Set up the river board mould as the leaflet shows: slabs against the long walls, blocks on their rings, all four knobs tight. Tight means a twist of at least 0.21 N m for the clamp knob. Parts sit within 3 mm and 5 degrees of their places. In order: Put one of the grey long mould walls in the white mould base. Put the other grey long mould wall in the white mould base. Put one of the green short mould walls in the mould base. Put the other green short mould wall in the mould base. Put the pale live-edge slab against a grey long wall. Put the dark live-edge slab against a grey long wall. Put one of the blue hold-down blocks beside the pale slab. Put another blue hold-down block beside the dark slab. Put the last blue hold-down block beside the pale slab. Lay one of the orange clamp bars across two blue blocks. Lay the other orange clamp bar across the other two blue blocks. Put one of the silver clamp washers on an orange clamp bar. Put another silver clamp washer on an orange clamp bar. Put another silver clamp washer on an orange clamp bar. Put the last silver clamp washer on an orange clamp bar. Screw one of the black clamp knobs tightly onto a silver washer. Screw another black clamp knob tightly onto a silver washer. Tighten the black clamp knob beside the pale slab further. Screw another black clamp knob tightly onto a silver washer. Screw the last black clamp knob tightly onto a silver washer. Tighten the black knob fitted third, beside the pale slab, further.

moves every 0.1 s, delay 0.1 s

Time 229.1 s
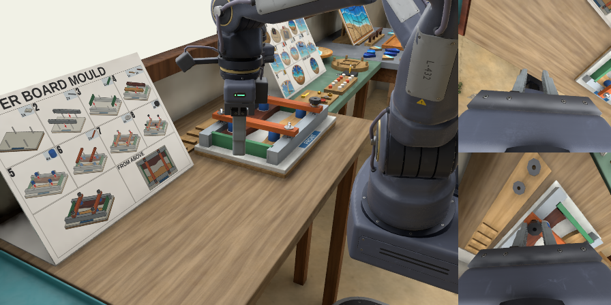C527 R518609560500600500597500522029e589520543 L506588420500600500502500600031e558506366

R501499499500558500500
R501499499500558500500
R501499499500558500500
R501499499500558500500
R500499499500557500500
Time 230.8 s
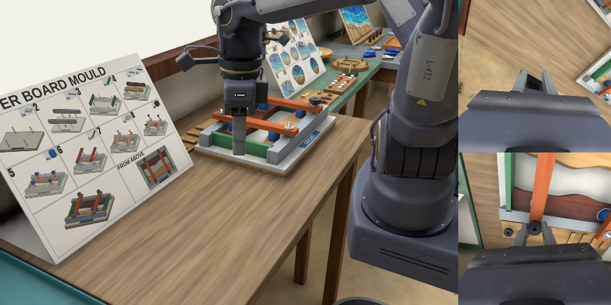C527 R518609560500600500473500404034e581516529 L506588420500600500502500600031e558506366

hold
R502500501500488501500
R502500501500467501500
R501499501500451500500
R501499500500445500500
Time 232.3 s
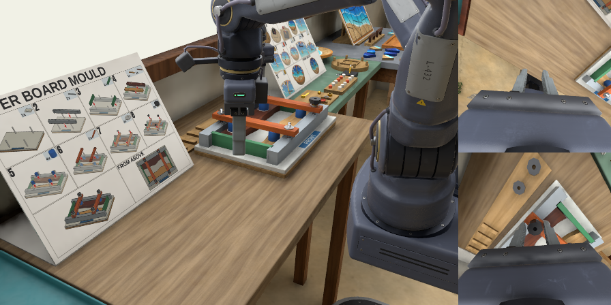C527 R518609560500600500595500532037e588520543 L506588420500600500502500600031e558506366

R501499499500444500500
R501499499500444500500
R501499500500445500500e504508512
R501500500500444500500
R501500500500444500500
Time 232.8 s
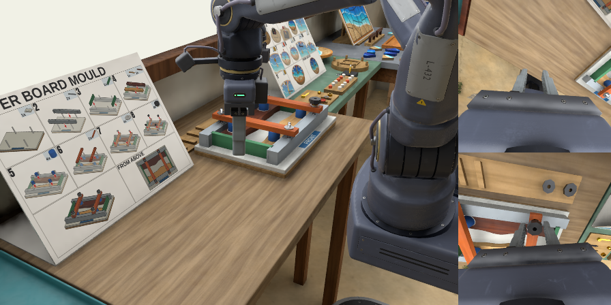C527 R518609560500600500517500598037e591523548 L506588419500600500502500600031e558506366

R501500499500445500500
R501499499500445500500
R501499499500445500500e504510510
R501499500500445500500
R501499500500444500500
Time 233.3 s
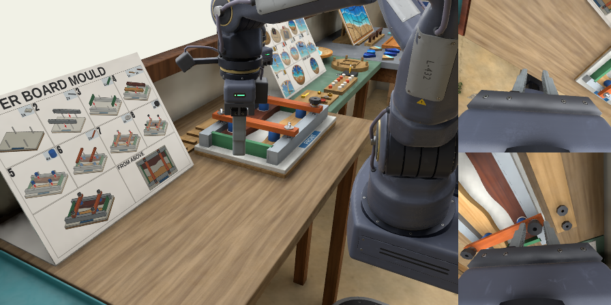C527 R518609560500600500428500569037e592527553 L506588420500600500502500600031e558506366

R501499500500444501500
R501500500500445501500
R501500500500446500500
R501500499500444500500e502512510
R500499499500445500500
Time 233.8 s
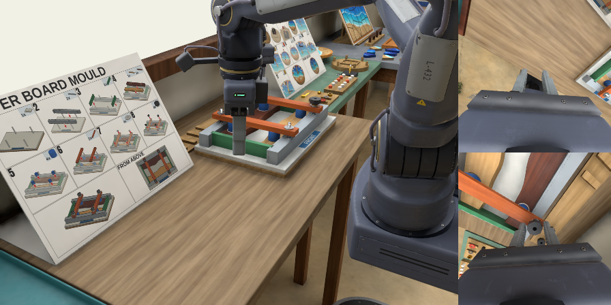C527 R518609560500600500402500478037e594531557 L506588420500600500502500600031e558506366

R501499500500445500500
R501499500500445500500
R501500500500444500500
R501500499500456501463
R501499500500477501500
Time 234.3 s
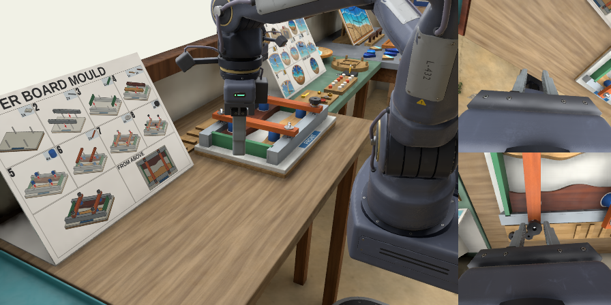C527 R518609560500600500463500407037e595536561 L506588420500600500502500600031e558506366

R501499500500493500500
Re499504502
hold
hold
hold
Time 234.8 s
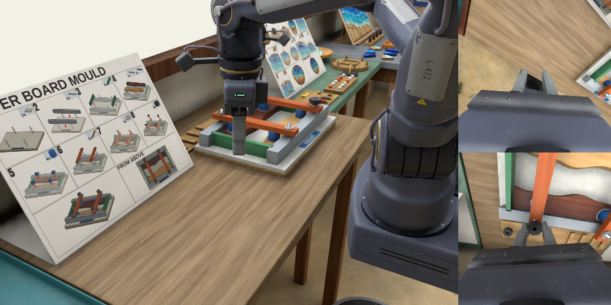C527 R518609560500600500474500403029e595538562 L506588420500600500502500600031e558506366

hold
R500499500500522500500
R500499500500544500500
R500499500500555500500
R500499500500555500500
R501499500500556500500e498493494
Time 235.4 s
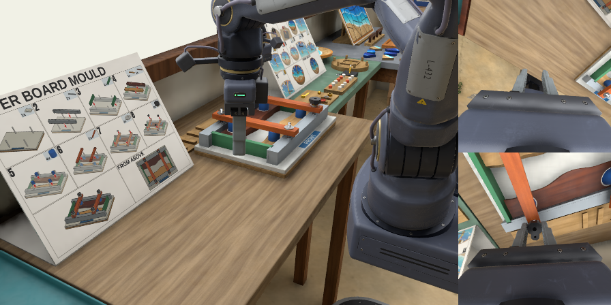C527 R518609560500600500426500433029e595535560 L506588419500600500502500600031e558506366

R501499500500557500500
R501499500500556500500
R501499500500556500500
R501499500500556500500
R501499500500556500500
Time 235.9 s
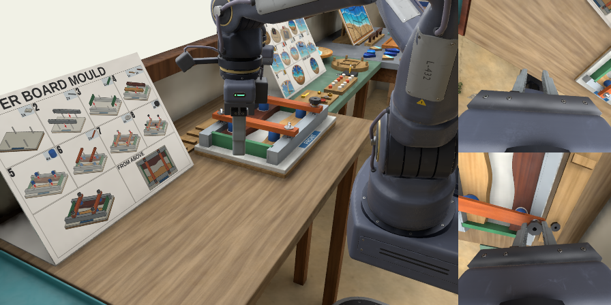C527 R518609560500600500401500516029e594530556 L506588419500600500502500600031e558506366

R501499500500556500500e496493493
R501499500500555500500
R501499500500555500500
R501499500500555500500
R501499500500556500500
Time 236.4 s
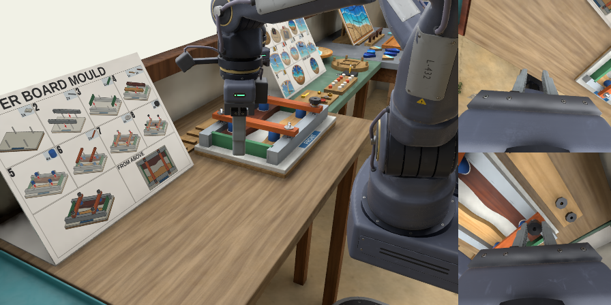C527 R518609560500600500468500595029e592526552 L506588419500600500502500600031e558506366

R501499500500555500500
R501499500500555500500e496495492
R501499499500556500500
R501499499500555500500
R501499499500555500500
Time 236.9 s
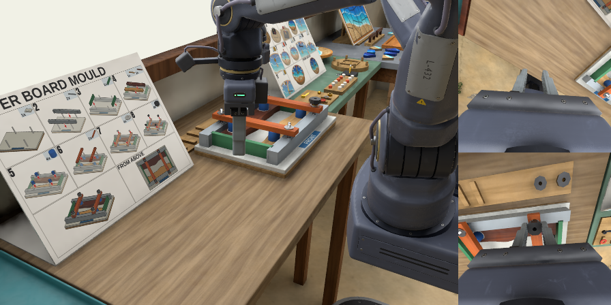C527 R518609560500600500561500580029e590522547 L506588420500600500502500600031e558506366

R501499499500556500500
R501499499500555500500
R501499499500555500500e495497492
R501499499500556500500
R501499499500556500500
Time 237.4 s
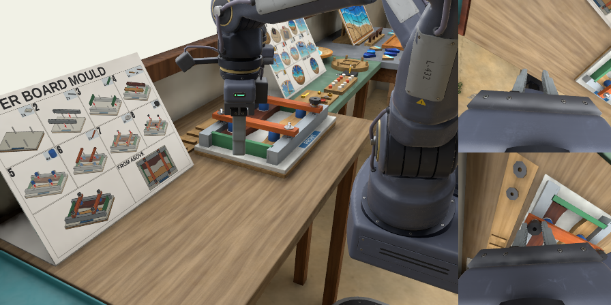C527 R518609560500600500600500504029e588519541 L506588420500600500502500600031e558506366

R500499499500556500500
R500499499500555500500
R500499499500555500500
R500499499500555500500
R500499499500556500500
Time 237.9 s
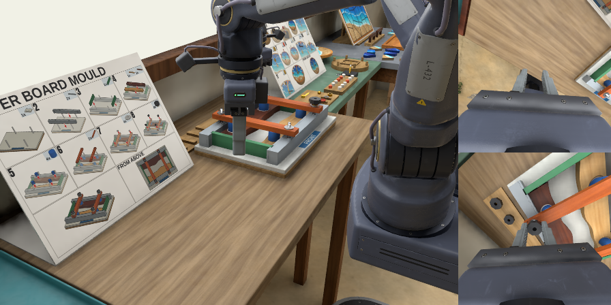C527 R518609560500600500550500414029e584517535 L506588420500600500502500600031e558506366

R500499499500555500500e494498490
R500499499500551500500
R500499499500533500500e493499490
R500499499500513500500
hold
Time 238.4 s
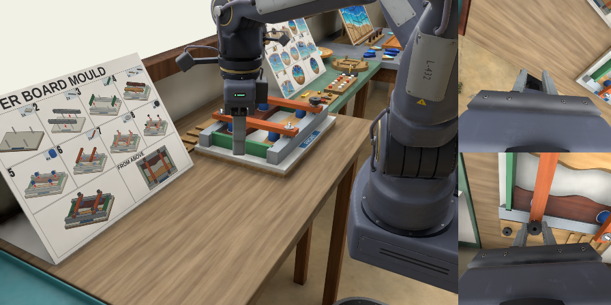C527 R518609560500600500475500403029e581516529 L506588420500600500502500600031e558506366

hold
R500499499500499500515
R500499499500499500508
hold
hold
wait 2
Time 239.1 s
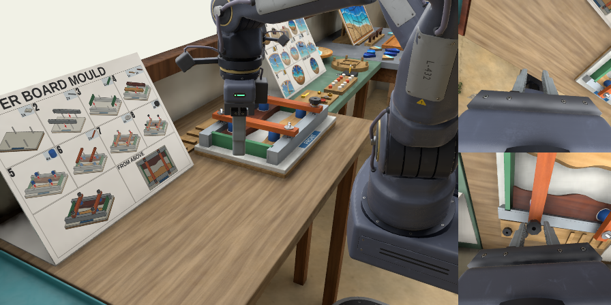C527 R518609560500600500474500403037e581516529 L506588419500600500502500600031e559506366

R501500501500496500500
R501500501500478500500
R502499500500458500500
R502499500500447500500
R502499500500444500500
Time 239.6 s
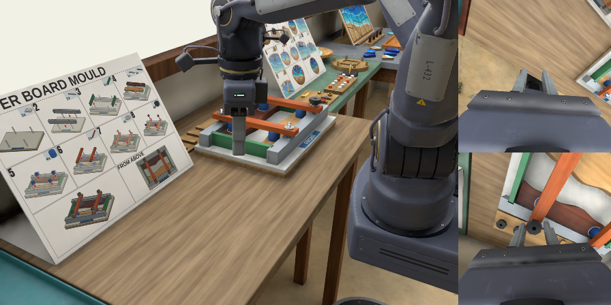C527 R518609560500600500513500401037e582516530 L506588419500600500502500600031e558506366

R501499500500445500500
R501499500500445500500
R501500500500445500500
R501500500499445500500
R501499500499445500500e507506515
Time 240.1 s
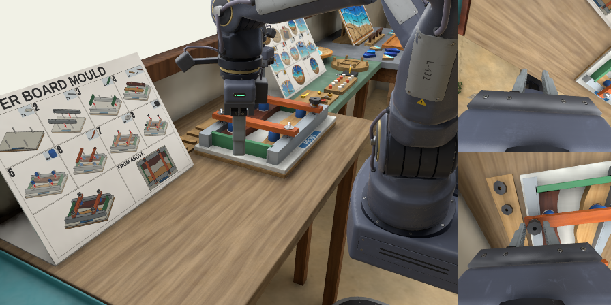C527 R518609560500600501585500447037e585517536 L506588419500600500502500600031e558506366

R501499500500444500500
R501500500500445500500
R501500499500445500500
R501499500500445500500
R501499500500445500500
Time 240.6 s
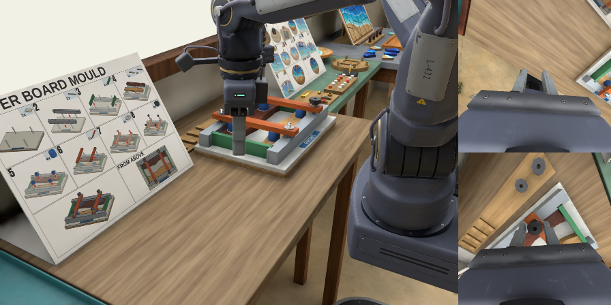C527 R518609560500600500587500549037e588520542 L506588419500600500502500600031e558506366

R501499500500444500500
R501500500500445500500e505509513
R501500500500445500500
R501500500500445500500
R501499499500445500500
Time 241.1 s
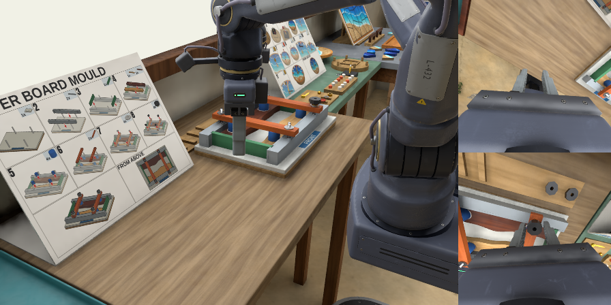C527 R518609560500600500506500600037e591523548 L506588420500600500502500600031e558506366

R501499499500445500500
R501499500500445500500
R501499500500445500500
R501499500500445500500e503511511
R500500500500445500500
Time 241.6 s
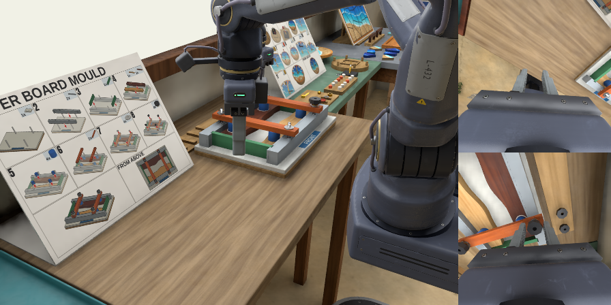C527 R518609560500600500421500561037e592527552 L506588420500600500502500600031e558506366

R501500500500444500500
R501499499500444500500
R501499499500445500500
R501500500500445500500
R500500500500444500500e503512510
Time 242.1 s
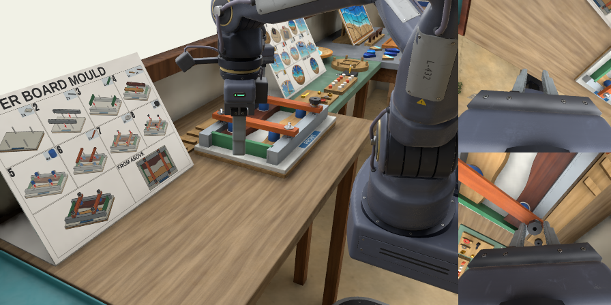C527 R518609560500600500405500468037e594531557 L506588419500600500502500600031e558506366

R501499500500445500500
R501499500500445500500
R501500499500449500500
R501499499500467500500
hold
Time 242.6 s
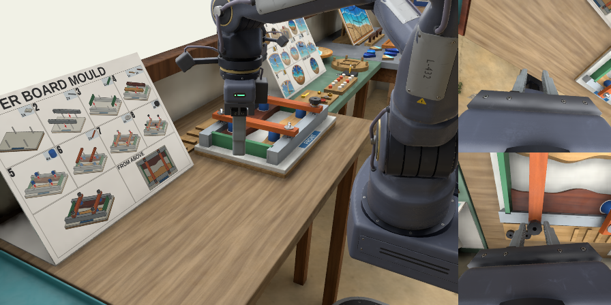C527 R518609560500600500469501405037e595536561 L506588420500600500502500600031e558506366

R501499500500498500500
R500500500500500500463
hold
hold
hold
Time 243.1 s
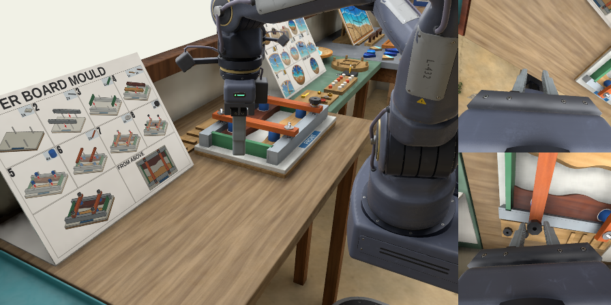C527 R518609560500600500474501403037e595537561 L506588420500600500502500600031e558506366

hold
hold
hold
hold
R501499499500522501500
R501499499500544501500
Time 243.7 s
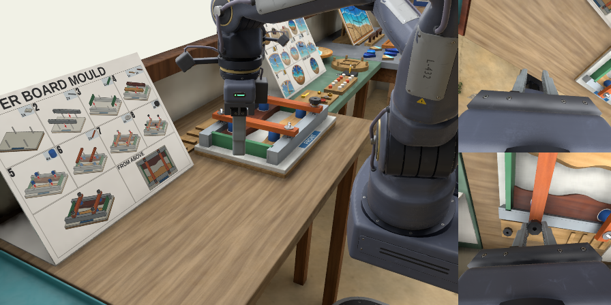C527 R518609560500600500472500404029e595537561 L506588420500600500502500600031e558506366

R501499499500555501500e499493495
R501499499500556501500
R501499499500557500500
R501499499500557500500
R501499499500557500500
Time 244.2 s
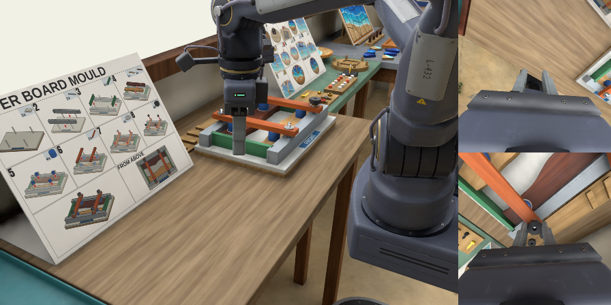C527 R518609560500600500405500468029e594533558 L506588420500600500502500600031e558506366

R501499499500555500500
R501499499500556500500e497493493
R501499499500555500500
R500499499500556500500
R500499499500555500500
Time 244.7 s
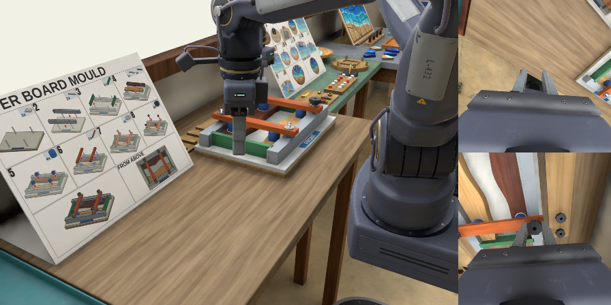C527 R518609560500600500421500561029e593528554 L506588420500600500502500600031e558506366

R500499499501555500500
R500499499501555500500
R500499499500556500500e496494492
R500499499500556500500
R500499500500556500500
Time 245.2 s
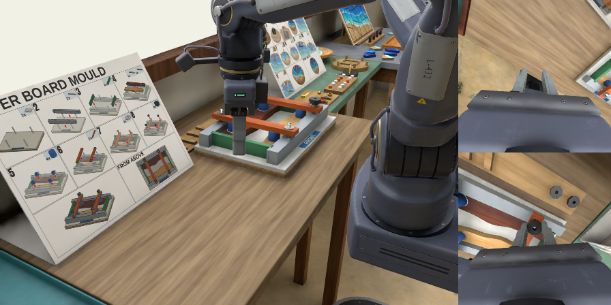C527 R518609560500600500507500600029e591524549 L506588420500600500502500600031e558506366

R500499500500556500500
R500499500500555500500
R500499500500555500500
R500499500500556500500e495496491
R500499500500556500500
